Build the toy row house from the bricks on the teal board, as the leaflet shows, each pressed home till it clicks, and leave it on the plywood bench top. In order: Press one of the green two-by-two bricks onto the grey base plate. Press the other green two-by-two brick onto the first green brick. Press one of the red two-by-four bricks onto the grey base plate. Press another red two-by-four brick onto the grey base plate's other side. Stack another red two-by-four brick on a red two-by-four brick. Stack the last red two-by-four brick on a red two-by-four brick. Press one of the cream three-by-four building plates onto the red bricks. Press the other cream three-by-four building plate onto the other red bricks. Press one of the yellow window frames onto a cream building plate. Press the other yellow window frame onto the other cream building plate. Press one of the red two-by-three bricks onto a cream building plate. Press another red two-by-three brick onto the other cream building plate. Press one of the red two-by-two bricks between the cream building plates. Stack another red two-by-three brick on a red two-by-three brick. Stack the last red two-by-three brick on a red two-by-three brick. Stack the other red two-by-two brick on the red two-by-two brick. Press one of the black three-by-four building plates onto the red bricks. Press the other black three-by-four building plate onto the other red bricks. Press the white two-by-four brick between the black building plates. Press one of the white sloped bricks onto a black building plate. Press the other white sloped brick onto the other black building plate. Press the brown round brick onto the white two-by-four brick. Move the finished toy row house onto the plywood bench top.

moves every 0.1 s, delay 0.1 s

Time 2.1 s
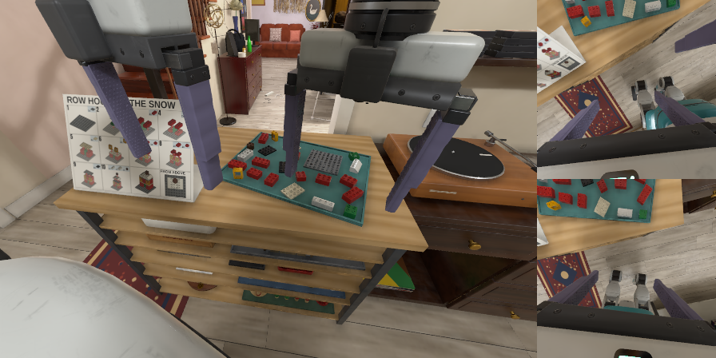C541 R521546300500600500587500450128e576492249 L465540303500600500587500451128e393488287 E529540

hold
R500497500 L500497500
R500491500e500491500 L500491500e500491500
R500483500e500482500 L500483500e500482500
R500477500e500478500 L500477500e500478500
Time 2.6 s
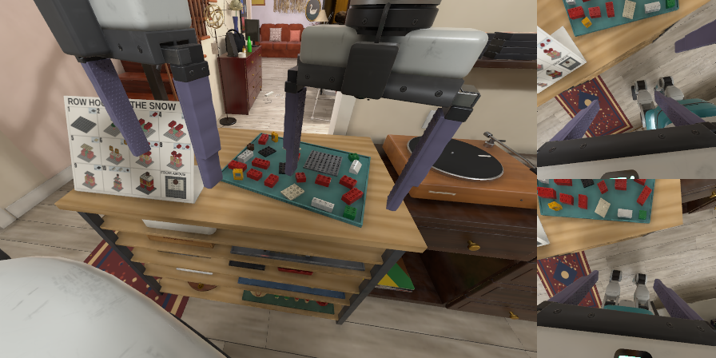C541 R521546300500600500587500450128e576492249 L466539303500600500587500451128e394487287 E529540

R500475500e499478500 L500475500e501478499
R500477500e499479500 L500477500e500479499
R500480500e500480500 L500480500e500480500
R500480500e500480500 L500480500e500480500
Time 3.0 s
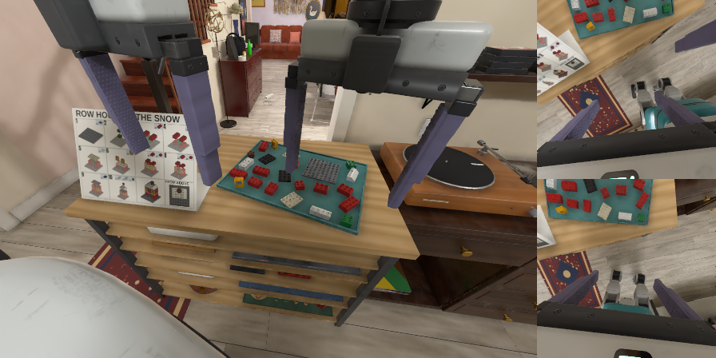C541 R521545300500600500587500450128e575492249 L465538303500600500587500451128e394488287 E529540

R500483500e501481500 L500483500e499481501
R500491500e502486501 L500490500e499486501
R500498500
hold
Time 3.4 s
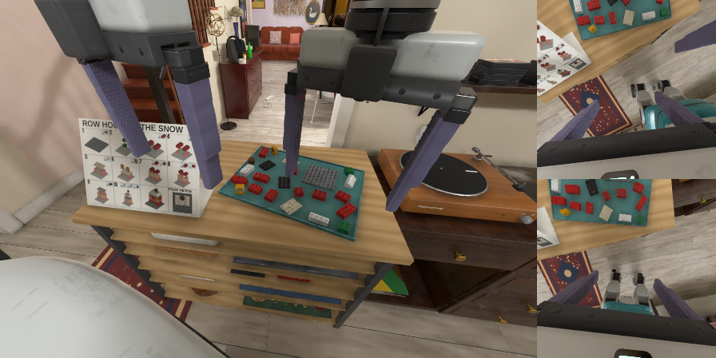C541 R521547300500600500587500450128e576492249 L465540303500600500587500451128e393488287 E529540

hold
hold
hold
L500500500 B500500503
B500500509
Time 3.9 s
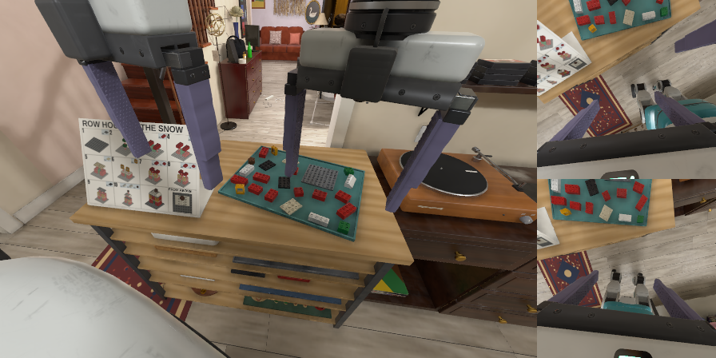C541 R521546300500600500587500450128e576492249 L465540303500600500587500451128e393487287 E529540

B500500518
B500500528
R499500500 L499500500 B500500537
B500500546
